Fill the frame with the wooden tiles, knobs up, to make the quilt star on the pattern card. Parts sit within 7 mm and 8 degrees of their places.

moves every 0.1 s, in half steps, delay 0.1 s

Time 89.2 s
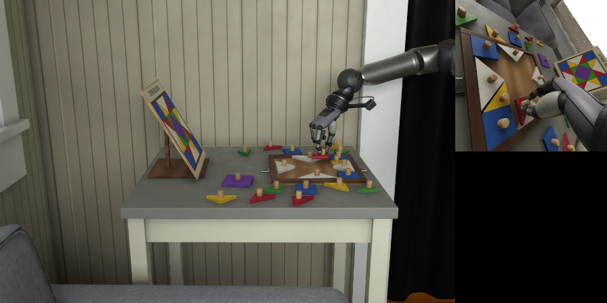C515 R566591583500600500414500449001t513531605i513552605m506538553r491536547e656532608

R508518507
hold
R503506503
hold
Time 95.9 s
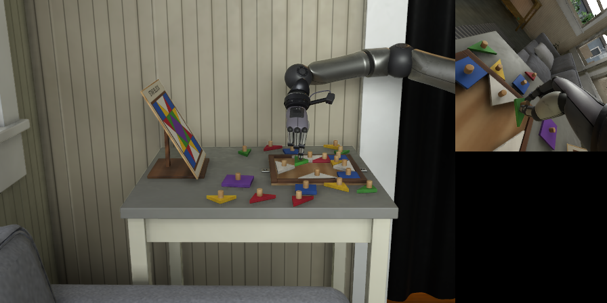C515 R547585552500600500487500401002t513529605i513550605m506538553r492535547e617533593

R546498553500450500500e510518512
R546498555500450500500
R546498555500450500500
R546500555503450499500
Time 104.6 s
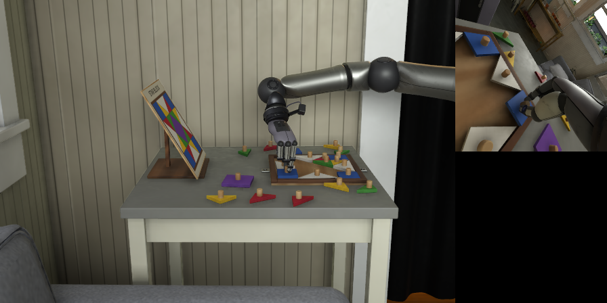C515 R538593549500600500521500402002t513529604i514549606m505538553r492536547e602541579

hold
hold
hold
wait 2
R500500496
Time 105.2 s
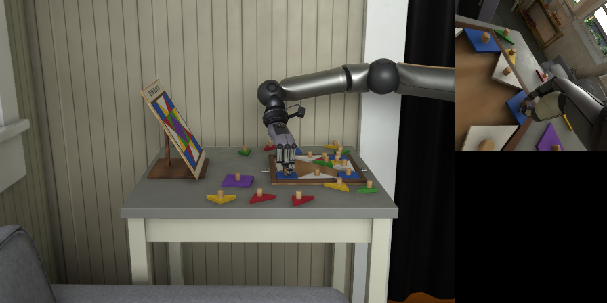C515 R537594549500600500521500402002t514528604i514549606m505538553r492536547e602542578

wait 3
R501498496t500505499i500496499
Rt500501500i500501500
R501496496t500499500i500502500
R499494497t500498500i500503500
R501482498t500497500i500504500
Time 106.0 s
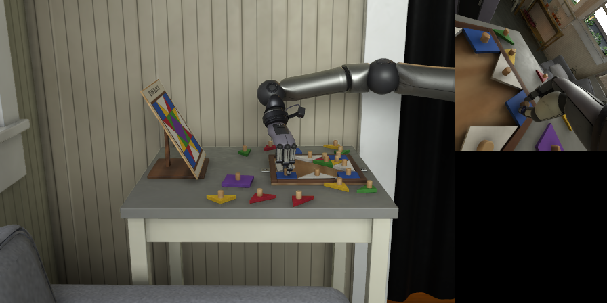C515 R537594549500600500521500402005t514526605i514549606m505538553r492536547e602542578

R503468497t500492500i500509500m500500502r500499502
R516462491500498500500t499493500i499508500m500499505r500499504e512484515
R532466484500496500500t499497500m500500505r500499504e522482527
R555470471500494500500m500500505r500499505e536480546
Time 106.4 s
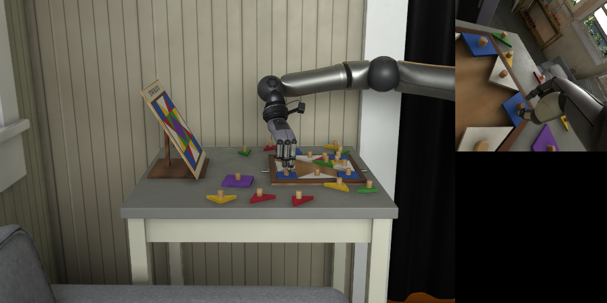C515 R537591549500600500521500402015t513520605i514557606m505538555r492535549e602540578

R577476460500494500500m500500502r500499505
R593482449500492500500m500500502
R601492446500492500500m500500502
R599498447500492500500
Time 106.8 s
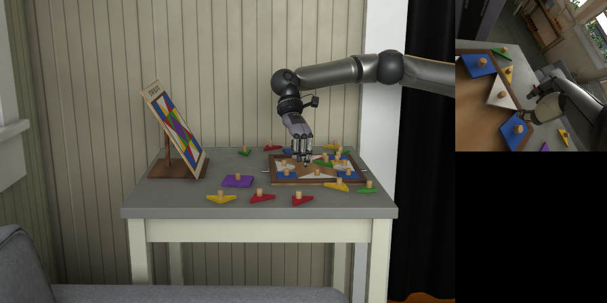C515 R550587542500600500525500403016t513520605i513559606m505537559r492533555e611535589

R590506452498492499500m500500502
R569514464
R548522473499494497500
R527524484m500499501
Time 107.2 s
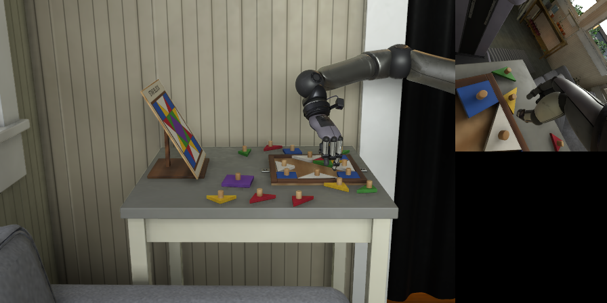C515 R563587536500600500529500404016t513520605i513559606m505537561r492533555e616534593

R514520492
R506512496
hold
R501502498
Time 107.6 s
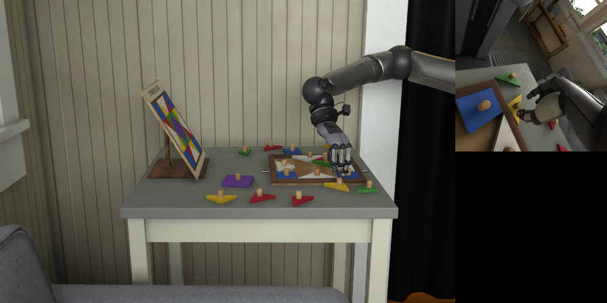C515 R566591534501600500530499405015t513520605i513559606m505536562r492533555e617535594

hold
hold
hold
R503514499t500507500i500493500
R504528500e502518505
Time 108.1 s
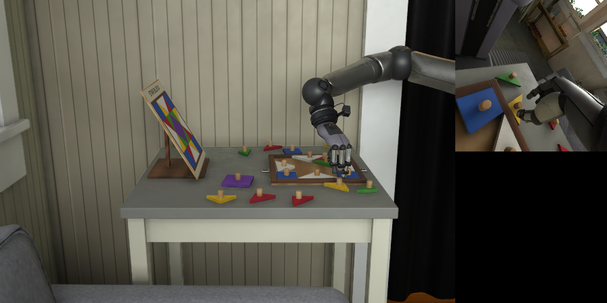C515 R566591534501600500530499405015t513520605i513559606m505536562r492533555e617535594

R504530500i500493499
R502520501t500506499i500492499
Rt500506500
R501504498
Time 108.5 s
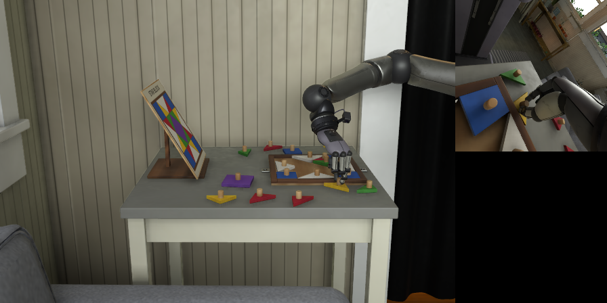C515 R566596534501600500531499405003t513527605i513551605m505536562r492533555e617537594

Rt500504499
Rt501508497i501493497m500500498r500501498
R501500498i501492497m500500497r500500497
R501496498t501511497i502490497
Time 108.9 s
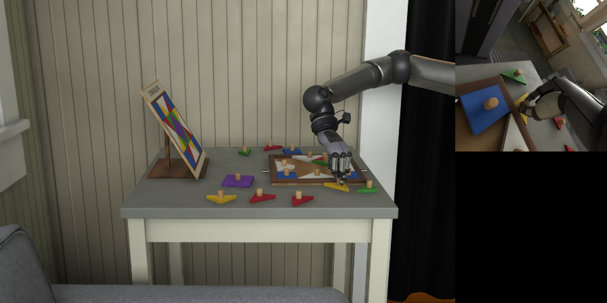C515 R566596534501600500530499405002t513529605i513550605m505536561r492534554e617537594

R501482498m500500497r500500498
R501468498500502500500m500500497r500500498
R498456499500512500500r500500498
R497452503500522500500
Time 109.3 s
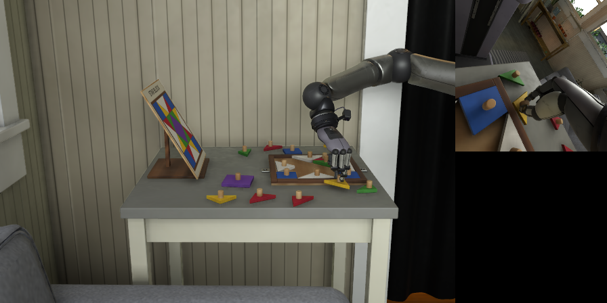C515 R566592534501600500529499404001t513529605i514550606m505537557r492534551e618536594

R490454511500534500500m500500497r500500498
R483462517500544500500
R475474523500548500500
R471484526500550500500m500501498r500501498
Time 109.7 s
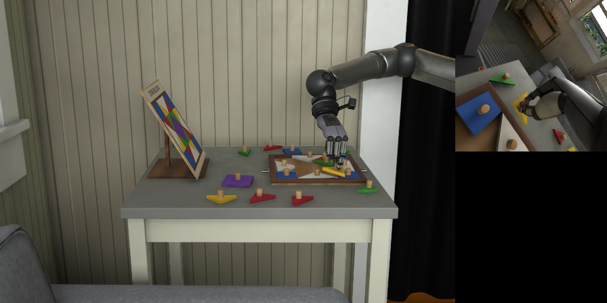C515 R564586537501600499507499400001t513529605i514550606m505537555r492534549e622532597

R471492528500550500500
R468494529502552501500e525496513
R470498529502552501500
R468498529501550503500r500501499
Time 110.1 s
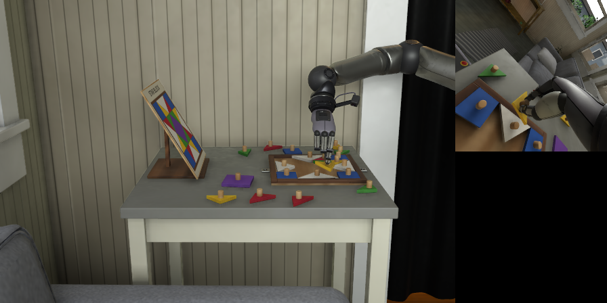C515 R559585542501600500478500402002t513529605i514550606m505538553r492535547e626531599

R468498529499550502500
R468498529500550500500
R470498529500552500500
R470500529500550500500
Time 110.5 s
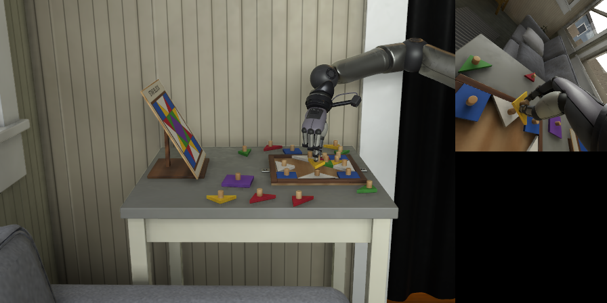C515 R554585546500600499455500411002t513529605i514550606m505538553r492536547e628530599

R470498529500550500500
R470498529500550500500
R468498529502550501500
R468498529502550501500e502478494
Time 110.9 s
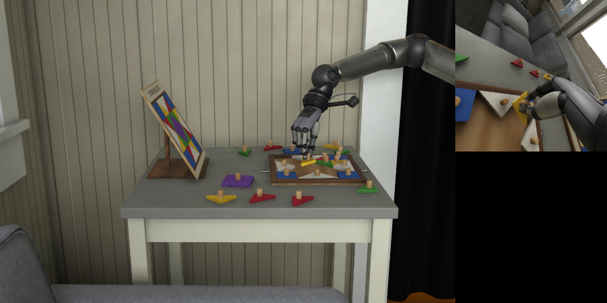C515 R548585552500600499428500430002t513529605i514550606m505538553r492536547e630526599

R468498529502552501500
R470500529500552500500t502510497r500501500
R473500526499552502500
R477504521499550502500
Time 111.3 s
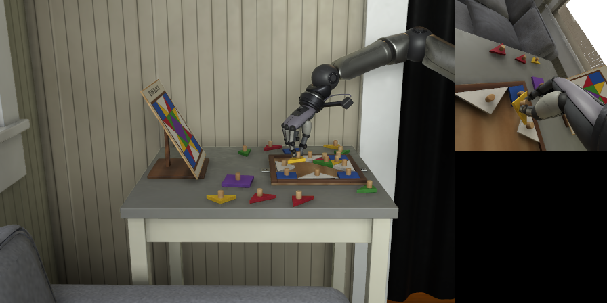C515 R544585557500600500413500451002t513529605i514550606m505538553r492536546e629523598

R484512515500544500500
R490520509500536500500
R494528504500524500500
R497530501
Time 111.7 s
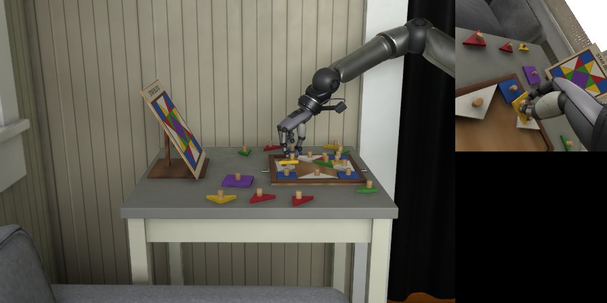C515 R541588560500600499403500474002t513529605i514550606m505538553r492537547e627516593

R501522498
R501512498
hold
R501500498
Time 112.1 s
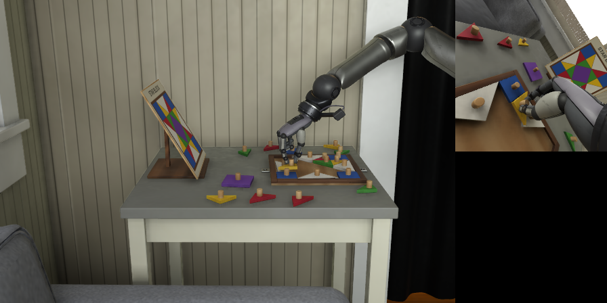C515 R541591560500600499403500476002t513529605i514550606m505538553r492537547e626516593

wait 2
R504500501
R507502505
R507508505e504508506
R504514501e499510504
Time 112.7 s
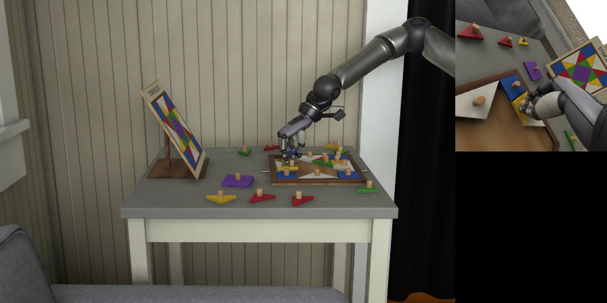C515 R541591560500600499403499476002t513529605i514550606m505538553r492537547e626516593

R493516495e488510498
R486514493e482506491
R488510493e484506492
Re491502495
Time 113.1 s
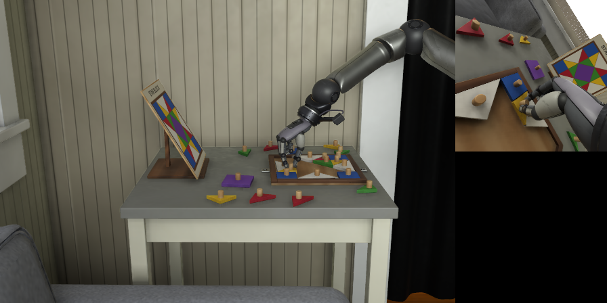C515 R540594560500600499403500476002t513529605i514550606m505538553r492537547e625518593

hold
hold
Rt501507498i501492498
R499498497t500503499i500497499
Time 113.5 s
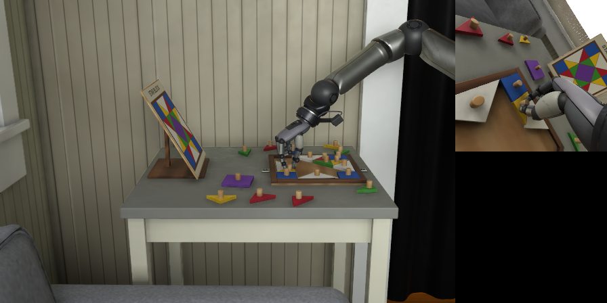C515 R540594560500600499403499476002t513529605i514550606m505538553r492537547e624518592

Rt500499500i500501500
R498494499t500498500i500502500
R501482498t500497500i500504500
R501470503500504500500t500496500i500504500
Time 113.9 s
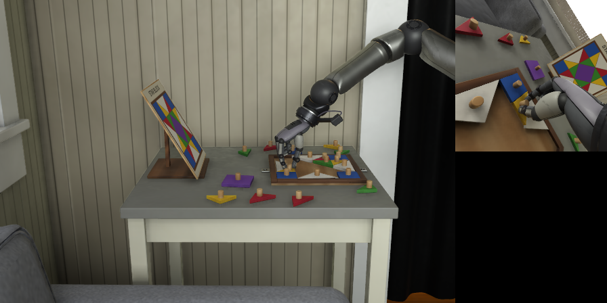C515 R540594560500600499403500476005t513527605i514552606m505538553r492537547e624518592

R505464517500514500500t500492500i499508500m500500502r500499504
R507466539500528500500t500494499i499506499m500499506r500497505e525478503
R512470573502540501500m500498506r500498506e534482511
R516476602500546500500m500499506r500499505
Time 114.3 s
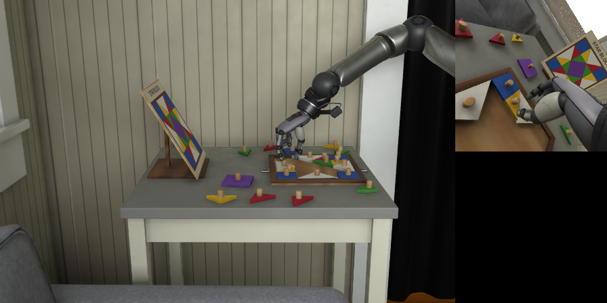C515 R540589564500600499401500485014t513520605i513558605m505537557r492535550e627515592

R518484624500550500500m500500502r500500504
R520492637500550500500m500500502
R520496642503550499500i500499500m500500502e538508523
R522498642503550499500
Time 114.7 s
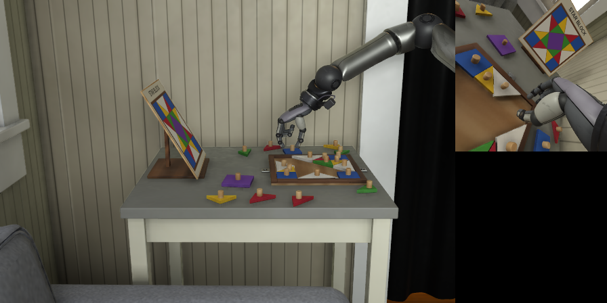C515 R543587584499600499401499513015t513520604i513560605m505536561r492534555e634514595

R521500634501552498500
R518504618500550500500m500501501
R514512588500546500500
R509522561502540501500
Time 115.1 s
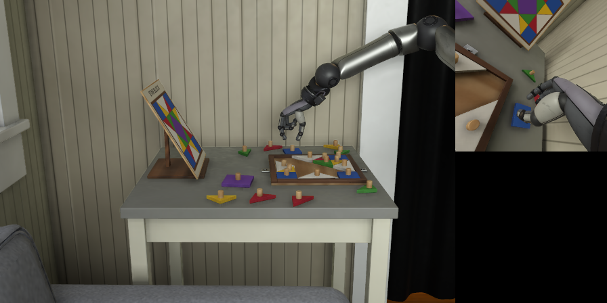C515 R546587606500600499409500540015t513520604i513559605m505536562r492534555e638516598

R506524534502526501500
R503520514502514501500
R501512503
R501506498
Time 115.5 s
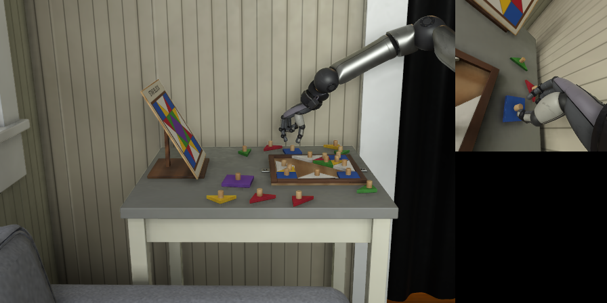C515 R547591612499600500416500554015t513520604i513559605m505537563r492534555e636516598

hold
hold
hold
R501512498t500504500i500497500e499510504
R501524498
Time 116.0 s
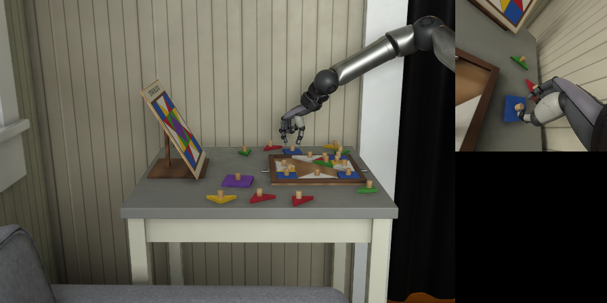C515 R547592612499600500416500554015t513520604i513559605m505537563r492534555e636516597

R503526499i500496500
R501518498t500503500i500496500
Rt499503500
Ri500496500
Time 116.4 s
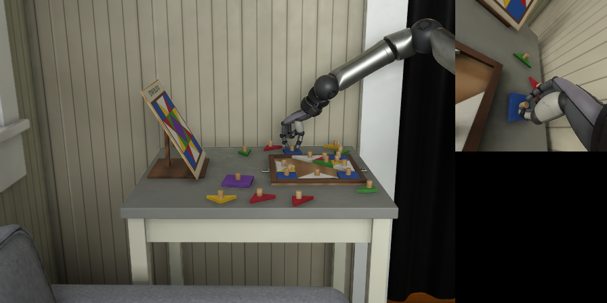C515 R548596612499600500416500554009t513524604i513554605m505537563r492534555e635518598

R501500498t499503500i500496500
Rt500503500i500496500
Rt500503500i500496500
R501496498t500499500
R501482498t501503499i501497499m500500499
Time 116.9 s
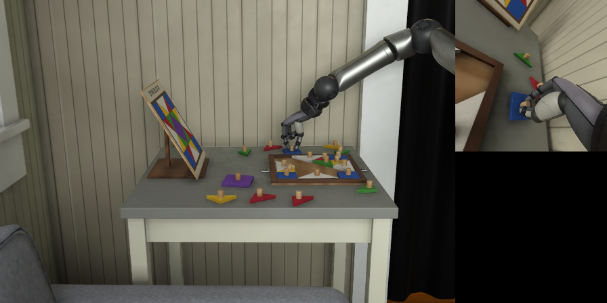C515 R547596612499600500416500554004t512527604i513550605m505537563r492534555e635518598

R501468496t501505498i501495498m500500497r500500498
R497456486500502500500t501508498i501495498
R490452469500506500500m500500497r500500498
R479454437500508500500m500500497r500500498
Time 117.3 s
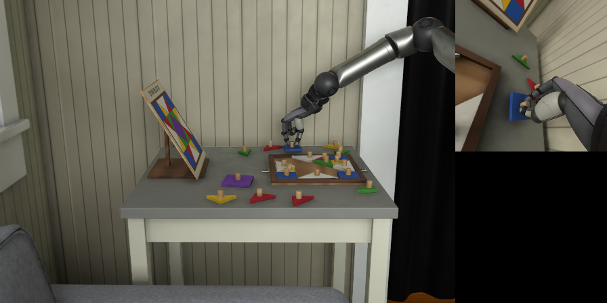C515 R547591611499600500416500554002t513528604i514549605m505537560r492534553e636515597

R469462405501510498500i501494499r500500498e463466461
R464474389501512498500i501494498m500500497r500500498e452468452
R464488389500512500500i501493498r500500498
R473506413500510500500m500500497r500500498
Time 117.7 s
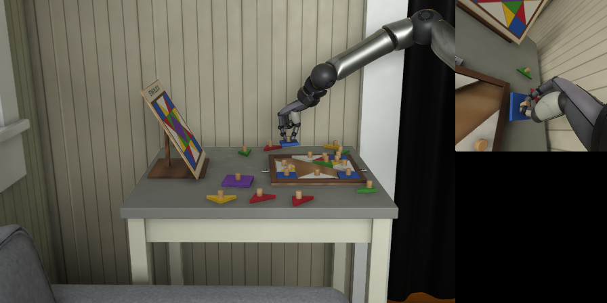C515 R543586599500600500419500558002t513528604i514549605m506537557r492534552e631511592

R482520440500508500500t500507498i501492497r500500498
R491528467t500508498m500500498r500500498
R497528484m500501498r500501498
R500522494t501508498
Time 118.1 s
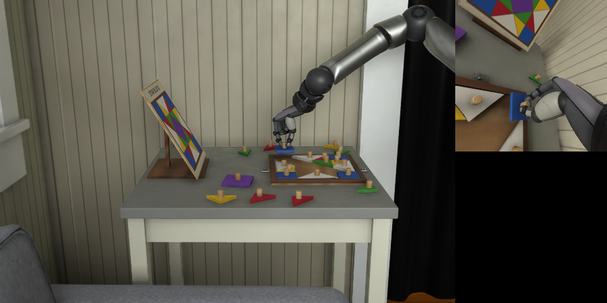C515 R539588587500600500422500562002t512528604i514549605m506537555r492534549e624509586

hold
hold
Ri501493498r500501499
hold
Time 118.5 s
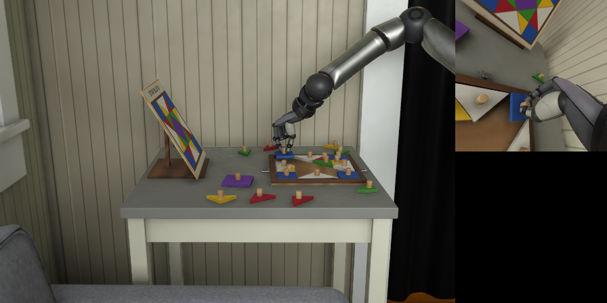C515 R539591587500600500422500562003t512528604i514549605m506538553r492535548e622510585

hold
R500500496500508500500
R500502496500514500500
R500508496
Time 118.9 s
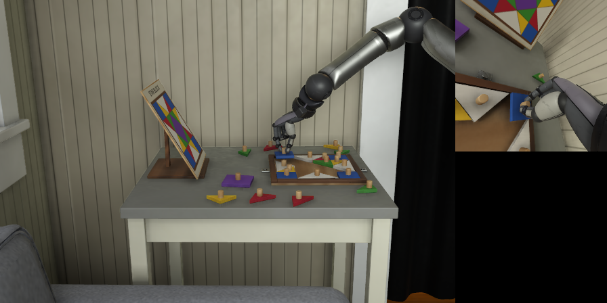C515 R539591587500600500422500563002t512528604i513549605m506538553r492536547e622510585

R499514497
R497516501
R495514507
hold
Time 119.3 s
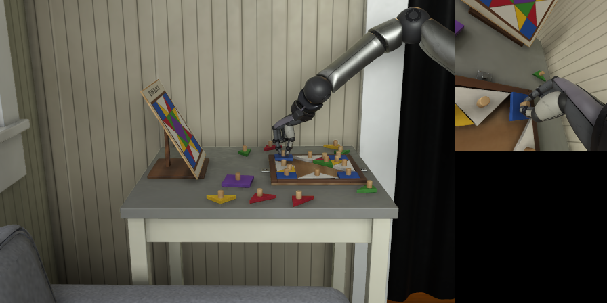C515 R538593587500600500426500567002t512528604i513549605m506538553r492536547e620511584

R499506504
hold
hold
hold
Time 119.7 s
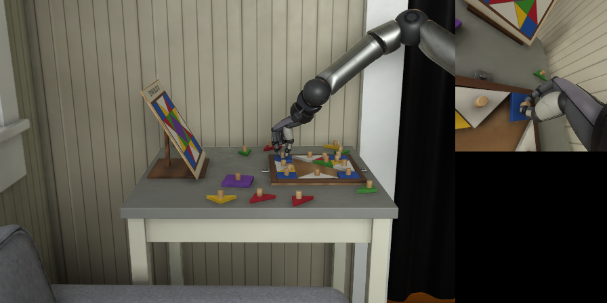C515 R538594588500600500426500567003t512528604i514548605m506538553r492536547e620511584

Rt501504499i500496499
R500498500t499500500i500499500
R500496500t500499500i500502500
R501492498t500497500i500503500
